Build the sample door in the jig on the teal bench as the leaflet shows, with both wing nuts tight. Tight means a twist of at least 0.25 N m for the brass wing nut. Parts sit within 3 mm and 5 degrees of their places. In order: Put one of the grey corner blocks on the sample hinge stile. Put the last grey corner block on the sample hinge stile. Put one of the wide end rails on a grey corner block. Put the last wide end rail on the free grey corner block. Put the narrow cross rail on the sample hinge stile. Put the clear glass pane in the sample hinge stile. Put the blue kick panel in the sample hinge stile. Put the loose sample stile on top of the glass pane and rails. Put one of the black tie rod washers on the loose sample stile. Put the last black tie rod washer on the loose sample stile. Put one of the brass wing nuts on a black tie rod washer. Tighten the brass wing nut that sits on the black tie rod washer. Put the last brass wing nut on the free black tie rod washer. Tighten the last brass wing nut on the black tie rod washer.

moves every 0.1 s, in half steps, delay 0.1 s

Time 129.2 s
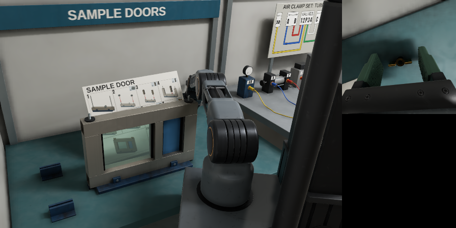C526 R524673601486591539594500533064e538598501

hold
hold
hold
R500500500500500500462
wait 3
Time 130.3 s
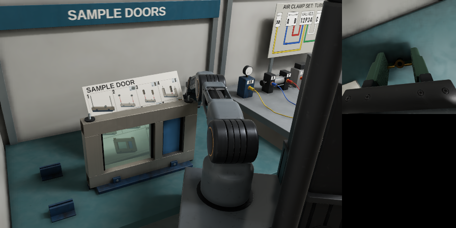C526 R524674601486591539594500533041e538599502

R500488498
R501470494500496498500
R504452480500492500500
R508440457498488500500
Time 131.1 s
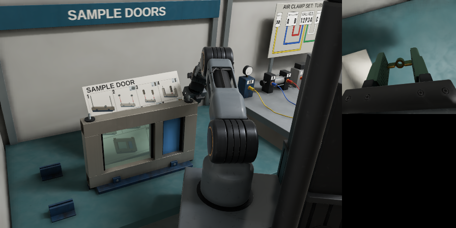C526 R527656587481591538589500546041e540570494

R520424399498476500500
R514424399498476500500
R508424398498476500500
R502422398498476500500
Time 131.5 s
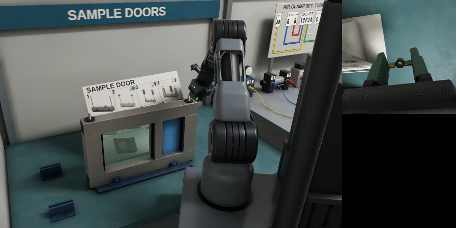C526 R531639565475591534579499561041e544548477

R496422397498476500500
R488422398498476500500
R482424402498474502500
R476424401498474502500
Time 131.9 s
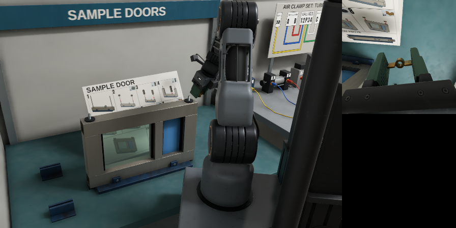C526 R530622543469591529568499574041e544534455

R470424401498476500500
R466426400498476500500
R463432404498476500500
R465444408498478500500
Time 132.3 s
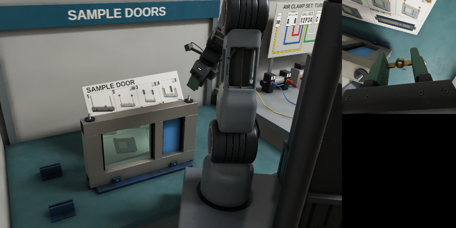C526 R524606521465591522553500585041e543527432

R468466420498480500500
R474496435498484502500
R484518458498488502500
R492526483
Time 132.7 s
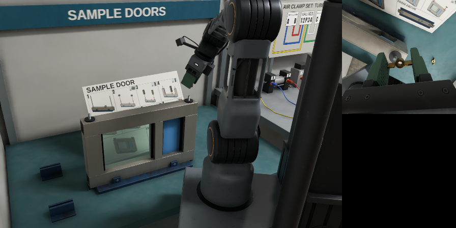C526 R518599504462591517541500591041e544527415

R498522498500498500500
hold
hold
hold
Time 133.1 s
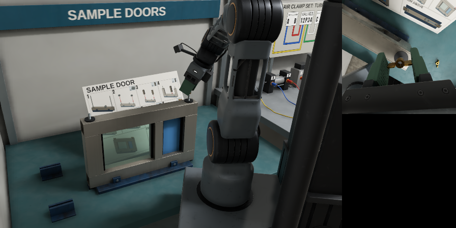C526 R517603502461591515538501593041e544527415

R500500500
R500502500
R500506500
R500510500
R500512500
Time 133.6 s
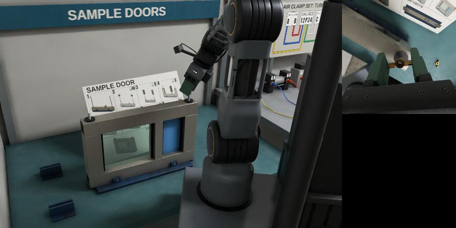C526 R517604502461591515538501593041e544527415

R500510500
R500510500
R500512500
R500514500
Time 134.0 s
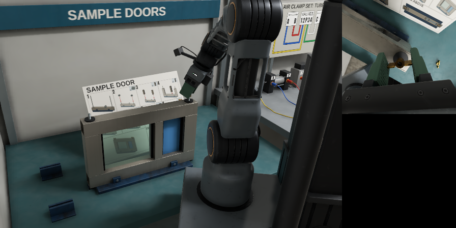C526 R517607502461591515538501593041e544527416

R500510500
R500510500
hold
hold
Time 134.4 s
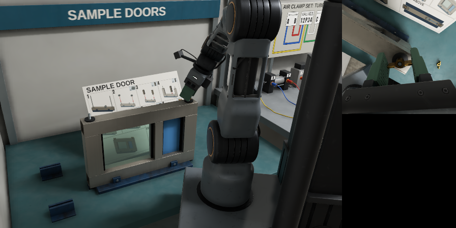C526 R517608502461591515538501593041e544527417

R500502500500514500500
R500502502500530500500
R500502502500538500500
R500502502500538500500
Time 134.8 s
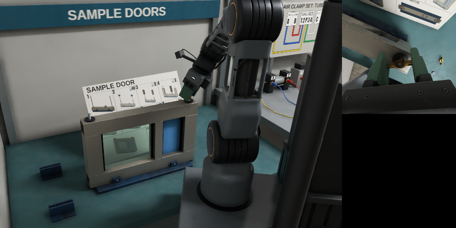C526 R517608502464591521551500586041e544527415

R500502502500536500500
R500502502500534500500
R500502502500522500500
hold
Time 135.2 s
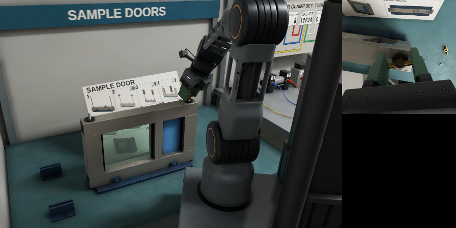C526 R518608502470591530571500570041e545528411

hold
R500500500
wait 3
R500500500500500500521
hold
hold
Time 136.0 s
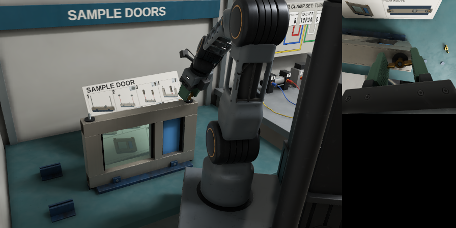C526 R518608502471591530572500569042e546528411

hold
hold
hold
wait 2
R500502496481500484500
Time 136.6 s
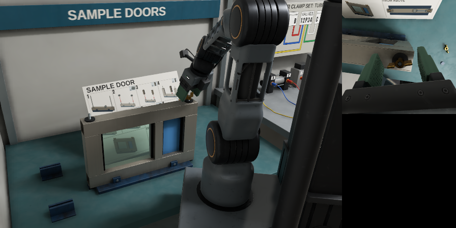C526 R518608502471591530572500569062e546528411

R505502492463500466500
R507500495458500460500
R507498495462500462500
R504498496476500476500
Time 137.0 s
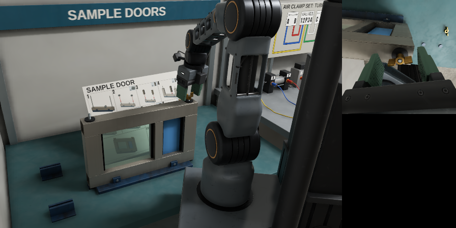C526 R519608501493600506572500569062e544527420

hold
hold
hold
R485500531
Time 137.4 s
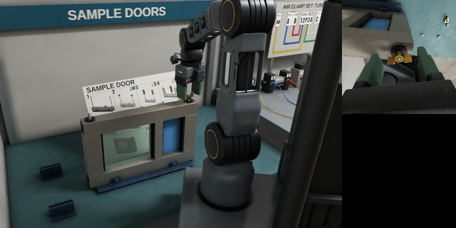C526 R519608501501600499572500569062e543527426

R478500558
R507502567500502500500
R549502553
R571500509
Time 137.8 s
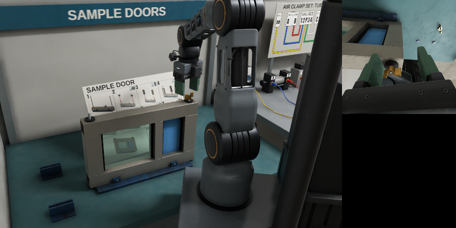C526 R519608512501600499573500569062e540528435

R574500467500502500500
R553500435
R523500428
R476500453
